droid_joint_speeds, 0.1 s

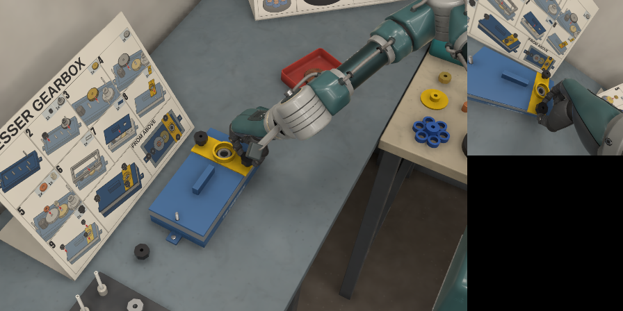R joints 90 55 -108 121 42 -72 92, 513 -170 76, 0 1 -100, 97 -22 0, 11, tips 15 29 124, 16 65 125, 6 45 63, -10 43 56, -22 42 51. Torso joints 715. Base. Camera 171 486 1043, 30 -53 -79, -87 -50 0

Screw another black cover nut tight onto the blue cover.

[-0.19, -0.62, 0.30, -0.42, 0.55, -1.36, 1.71, 1.00, 0.000, 0.000, 0.000, 0.000, 0.000, 0.000, 0.000, 0.000, 0.000, 0.000, 0.000, 0.000, 0.000, 0.000, 0.000, -0.007, 0.000, 0.000, 0.00]
